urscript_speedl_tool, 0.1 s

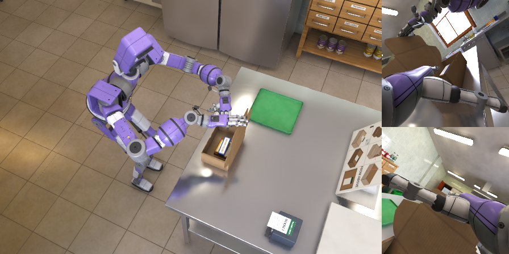R 158 1511 1032, 62 78 -3, 78 -62 -7, 96, tips 122 1 32, 26 140 102, 4 148 107, -17 140 102. L 135 1713 1217, 2 91 -42, -5 42 91, 96, tips 93 21 86, 26 -141 100, 4 -149 107, -17 -140 102. Base. Camera 1753, -2 82 57, 100 3 0

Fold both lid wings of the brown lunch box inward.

speedl(in_tool([0.011, -0.049, 0.002, -0.07, -0.04, -0.04]), a=5) # right
rq_move(0) # right
set_thumb([0.000, 0.000, 0.000]) # right
set_index([0.000, 0.000, 0.000]) # right
set_middle([0.000, 0.000, 0.000]) # right
set_ring([0.000, 0.000, 0.000]) # right
speedl(in_tool([-0.001, 0.021, 0.047, 0.00, 0.00, 0.00]), a=5) # left
rq_move(0) # left
set_thumb([0.014, -0.003, -0.013]) # left
set_index([0.001, -0.002, -0.013]) # left
set_middle([0.000, 0.000, 0.000]) # left
set_ring([0.000, 0.000, 0.000]) # left
set_base([0.000, 0.000, 0.00])
